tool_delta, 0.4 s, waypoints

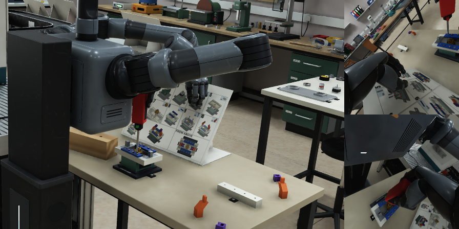R -67 476 1657, -1 100 -1, -95 -1 30, 35, tips 15 20 123, 26 71 125, 6 72 124, -14 43 56. L 121 526 1897, 0 100 0, -44 0 90, 19, tips 17 -29 123, 25 -64 125, 6 -64 125, -13 -41 67. Base. Camera 734, 2 29 96, 100 -8 0

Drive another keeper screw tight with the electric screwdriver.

R500500504500500500485t508541485i499479494m500480492r500500500 L500500500500500500501t500500500i500499500m500500500r500500500 B500500500
